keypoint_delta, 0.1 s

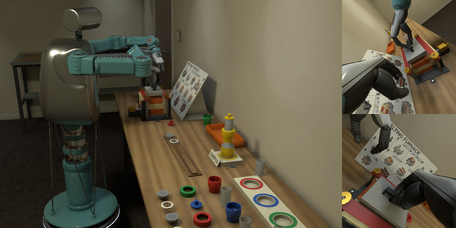R -105 513 2034, -1 100 2, 98 0 20, 9, tips 15 34 124, 21 58 125, 4 59 125. L -83 495 2213, 0 100 -1, -48 1 88, 34, tips 16 -22 124, 21 -72 126, 4 -71 125. Base. Camera 699, 0 32 95, 100 1 0

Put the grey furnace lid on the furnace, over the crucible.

R500511499509500504491500500t502515495i499491497m500496498 L500500500497500504502500496t500501500i500500500m500499500 B500500500
